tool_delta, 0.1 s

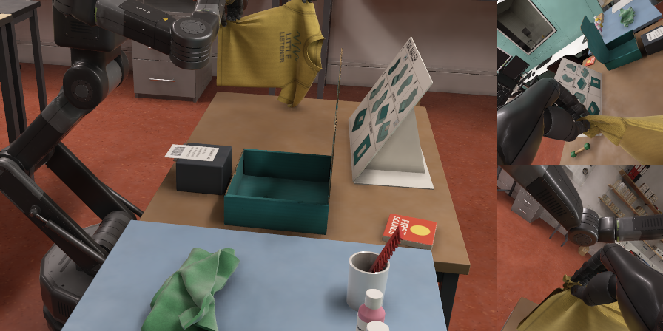R -61 434 1936, 8 91 41, 16 -41 90, 0, tips 14 36 125, 22 51 126, 3 52 126, -12 48 122, -28 49 110. L 175 355 1894, 6 97 -21, -26 22 94, 1, tips 15 -35 125, 22 -51 126, 4 -51 126, -13 -47 121, -27 -49 109. Base. Camera 1468, 1 43 90, 100 -3 0

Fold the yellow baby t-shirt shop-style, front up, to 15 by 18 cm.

R499476507502500500501t502515495i498492497m501496498r500501500l500500500 L508485518498500500499t502484495i499508497m500504498r500500500l500500500 B500500500
